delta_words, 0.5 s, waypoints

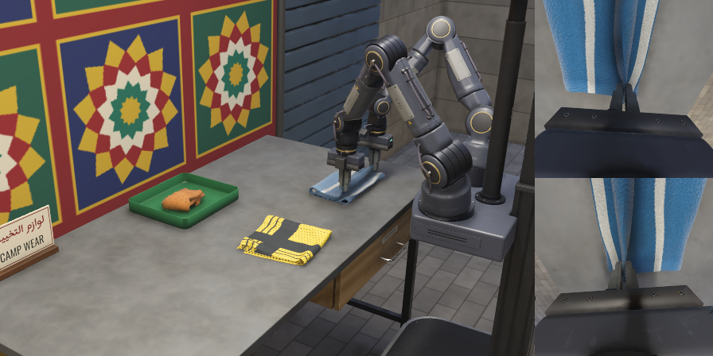R 377 867 2162, 0 100 0, -84 0 54, 5. L 254 866 1976, 0 100 0, 84 0 -54, 5. Base. Camera 1714, 0 39 92, 100 -1 0

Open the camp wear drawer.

R right 8 down 5 near 5 tipaway 0 open 25 L right 10 down 6 near 6 tipaway 0 open 21 B500500500
